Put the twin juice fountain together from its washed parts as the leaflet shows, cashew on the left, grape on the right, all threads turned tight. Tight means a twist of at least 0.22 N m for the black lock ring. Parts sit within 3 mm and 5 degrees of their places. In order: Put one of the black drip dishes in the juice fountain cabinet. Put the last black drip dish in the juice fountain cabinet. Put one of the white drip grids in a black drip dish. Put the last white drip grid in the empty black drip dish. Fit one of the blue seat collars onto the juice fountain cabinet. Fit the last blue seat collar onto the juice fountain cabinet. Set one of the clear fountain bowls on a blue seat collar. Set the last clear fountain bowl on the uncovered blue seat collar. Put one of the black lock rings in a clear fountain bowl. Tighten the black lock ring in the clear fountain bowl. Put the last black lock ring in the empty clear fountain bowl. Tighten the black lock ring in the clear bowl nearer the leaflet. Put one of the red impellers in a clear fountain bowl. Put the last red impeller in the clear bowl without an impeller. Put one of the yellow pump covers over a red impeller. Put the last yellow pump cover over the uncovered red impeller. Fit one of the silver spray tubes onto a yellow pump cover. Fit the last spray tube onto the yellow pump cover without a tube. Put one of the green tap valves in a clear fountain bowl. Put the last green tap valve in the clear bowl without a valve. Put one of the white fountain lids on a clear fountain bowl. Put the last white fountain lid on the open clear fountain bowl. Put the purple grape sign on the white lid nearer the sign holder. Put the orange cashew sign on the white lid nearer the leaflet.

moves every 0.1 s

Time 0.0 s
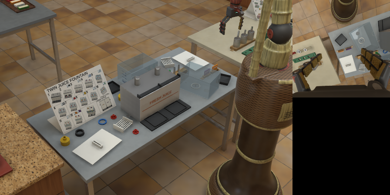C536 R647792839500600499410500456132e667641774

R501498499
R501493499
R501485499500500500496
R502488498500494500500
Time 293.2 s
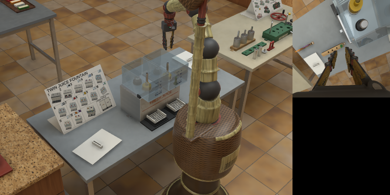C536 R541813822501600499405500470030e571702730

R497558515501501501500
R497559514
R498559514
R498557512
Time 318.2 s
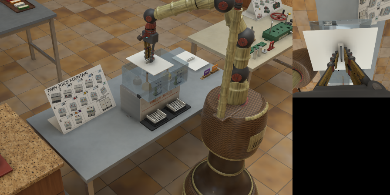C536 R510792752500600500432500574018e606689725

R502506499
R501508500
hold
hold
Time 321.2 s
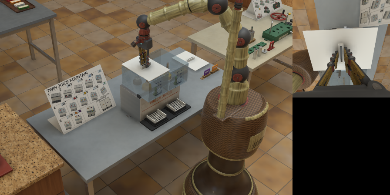C536 R503799745505600502433502574018e597693725

R501504500
R500502500
R499500500
R498498500500500500500
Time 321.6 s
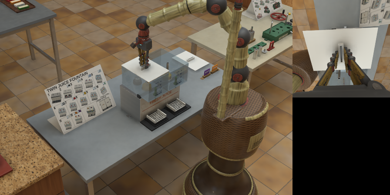C536 R502800745505600502433502574018e596693725

R498498500
R499499500500500501500
R501500500500500502500
R502501500499500503500
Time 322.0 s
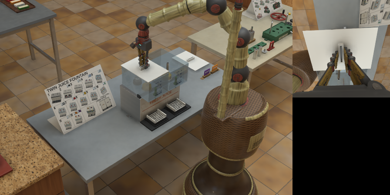C536 R502801745503600502433501574018e596693725

R502502500499500504500
R503502500500500503500
R503501500
R503501500
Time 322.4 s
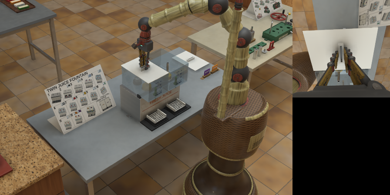C536 R502803745500600501433499574018e598693725

R503501500
hold
R503500500500500501500
hold
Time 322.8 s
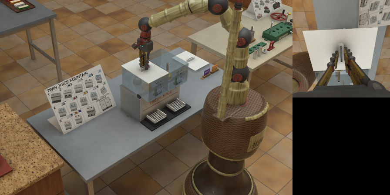C536 R502803745500600501433499574018e598693725

hold
R501498500
hold
hold
R502498500
R502498500500500500510
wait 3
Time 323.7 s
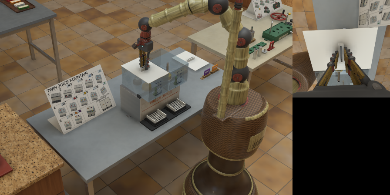C536 R502803745500600501433499574018e598693725

hold
hold
hold
hold
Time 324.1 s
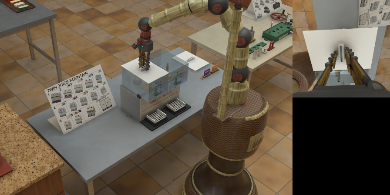C536 R502803745500600501433499574028e598693725

R502489500
R503478501
R507466509
R514463520500500500510
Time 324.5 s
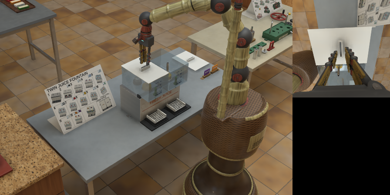C536 R504793748500600501433499574028e601691725

R523475537
R529492550
R532505555
R532510555
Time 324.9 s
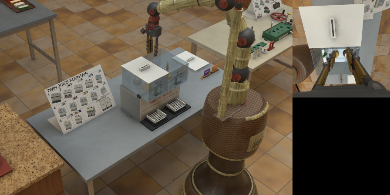C536 R516790769499600500433499574038e608689729

R532511554
R532510554
R533511554
R533512554
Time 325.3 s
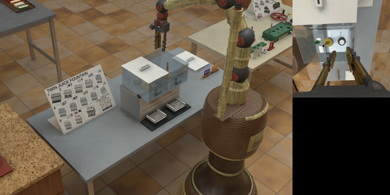C536 R529795792499600500433500574038e610690735

R532514554
R531516554
R532519553
R531522552
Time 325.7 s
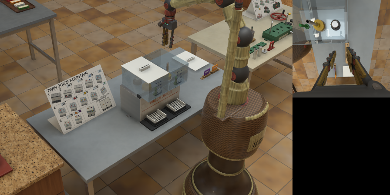C536 R542803815499600500433500574038e610692744

R530525551
R530527550
R530529549
R529531549
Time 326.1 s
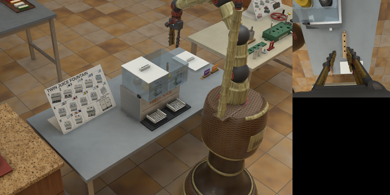C536 R554815836499600500433500574038e608698757

R528533548
R528533547
R528532548
R529532548
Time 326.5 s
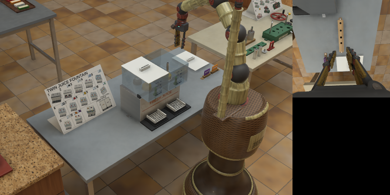C536 R565829857499600499433500574038e608707773

R529533547
R528533547
R527532547
R527532547
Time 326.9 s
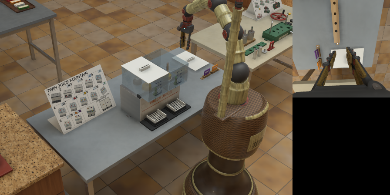C536 R577843878499600499433500574038e609719790

R527533547
R527534546
R526536544
R524538540501500500500
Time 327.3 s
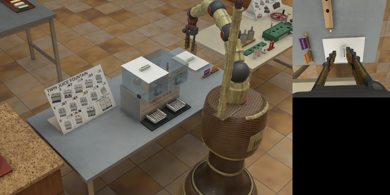C536 R589858898499600499433500574038e613737806

R518539531
R511539520
R505531509
R501521501
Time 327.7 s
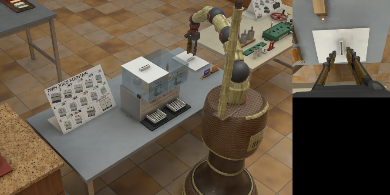C536 R593873906499600499433500574038e615752815

R499510498
hold
hold
hold
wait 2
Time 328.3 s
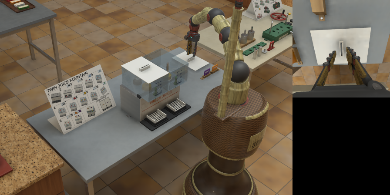C536 R593875906499600500433500574038e614754816

R498498498
R498498497
hold
hold
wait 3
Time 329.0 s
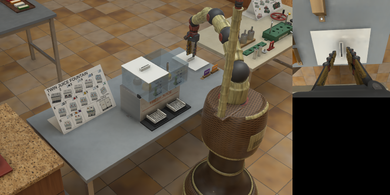C536 R592875905499600500433500574038e614753815

hold
R499504498500499499500
R499510498
R499517498
R500517500
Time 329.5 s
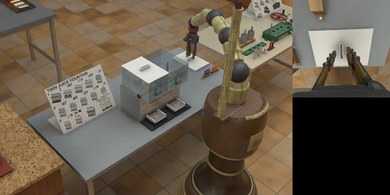C536 R592880905500600500432500573038e613757817

R500515499
R500509499
R500504498
hold
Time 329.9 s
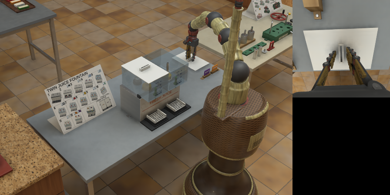C536 R592885905500600500432500573038e613760818

hold
R500497498501500500471
R500498498
R500498499500500500500
